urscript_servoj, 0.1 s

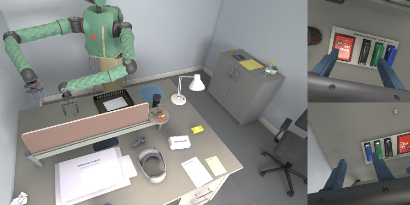R joints 90 44 -96 92 90 -84 17, 860 -254 333, 0 0 -100, -51 86 0, 52. L joints 84 20 -100 87 69 -80 -78, 872 -12 232, 24 14 -96, 52 -86 0, 80. Torso joints 795. Base. Camera 1841 676 1345, -74 -4 -68, -12 99 7
servoj([1.5777, 0.7738, -1.6797, 1.6052, 1.5635, -1.4586, 0.2914]) # right
rq_move(135) # right
servoj([1.4737, 0.3566, -1.7402, 1.5148, 1.1983, -1.4038, -1.3692]) # left
rq_move(70) # left
set_torso([0.795])
set_base([0.000, 0.000, 0.0000])

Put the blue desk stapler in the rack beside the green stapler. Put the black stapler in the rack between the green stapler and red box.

halt
